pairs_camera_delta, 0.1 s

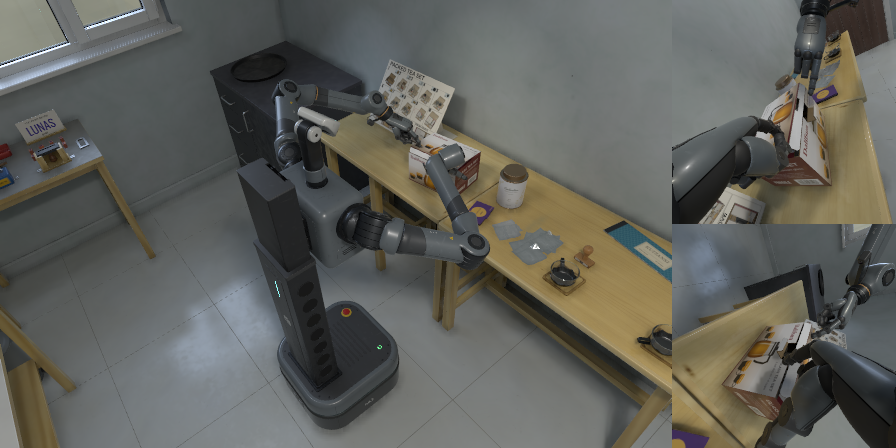R 436 -198 1783, 62 30 72, -58 -45 68, 71, tips 17 -13 122, 29 105 124, 6 44 75, -13 40 67. L 282 -328 1943, 23 73 65, -93 -3 36, 0, tips 35 -77 95, 30 -110 120, 6 -40 65, -13 -37 59. Base. Camera 2055, -11 -71 -69

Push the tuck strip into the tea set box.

R: position x=+0 y=+0 z=+0 grip=-1 thumb thumb_x=+1 thumb_y=+1 thumb_z=+0 index index_x=+0 index_y=-1 index_z=+0 middle middle_x=+0 middle_y=+0 middle_z=+0 ring ring_x=+0 ring_y=+0 ring_z=+0 | L: position x=+0 y=+2 z=+1 rotation rx=+0.1 ry=+0.1 rz=+0.0 thumb thumb_x=+0 thumb_y=+0 thumb_z=+0 index index_x=+0 index_y=+1 index_z=+0 middle middle_x=+0 middle_y=+0 middle_z=+0 ring ring_x=+0 ring_y=+0 ring_z=+0
